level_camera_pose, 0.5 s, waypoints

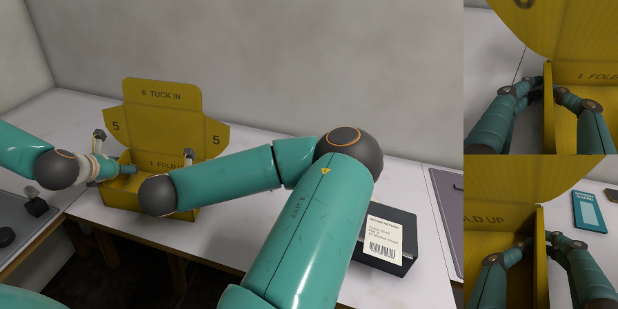R -51 507 526, 26 60 75, 97 -17 -20, 3, tips 0 -16 143, 12 6 146, -12 4 143. L -267 502 581, 15 61 77, 98 2 -21, 4, tips 0 18 142, 12 -3 147, -12 -2 143. Base. Camera 537, 1 62 78, 100 -2 0
R487627381526560575597483480003t500500500i500500500m500500500 L433626395515561577598502479004t500500500i500500500m500500500 B500500500

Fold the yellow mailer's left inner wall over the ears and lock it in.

R488629382529557577596481478000t500521490i500480489m500488494 L433629396511549587597516479000t500481492i500521488m500512494
